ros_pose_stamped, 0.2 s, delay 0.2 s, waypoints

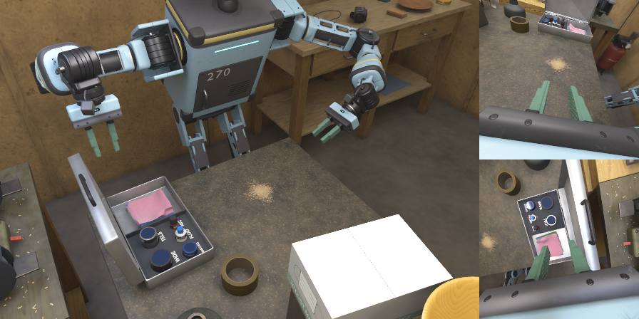R 432 -531 339, 25 0 -97, 0 -100 0, 35. L 470 139 147, 0 -88 -47, -100 0 0, 34. Base. Camera 1237 -621 930, -66 38 -65, 50 86 0
right_pose: {position: {x: 0.4318, y: -0.5308, z: 0.3388}, orientation: {x: 0.992, y: 0.000, z: 0.125, w: 0.002}}
right_gripper: {position: 0.0348}
left_pose: {position: {x: 0.4699, y: 0.1394, z: 0.1467}, orientation: {x: 0.606, y: -0.607, z: 0.362, w: 0.365}}
left_gripper: {position: 0.0342}
base: {forward: 0.0000, left: 0.0000, turn_left: 0.000}

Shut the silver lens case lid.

right_pose: {position: {x: 0.4390, y: -0.5689, z: 0.3370}, orientation: {x: 0.992, y: -0.007, z: 0.124, w: 0.003}}
left_pose: {position: {x: 0.4698, y: 0.1390, z: 0.1461}, orientation: {x: 0.606, y: -0.607, z: 0.362, w: 0.365}}
base: {forward: 0.0000, left: 0.0004, turn_left: 0.000}
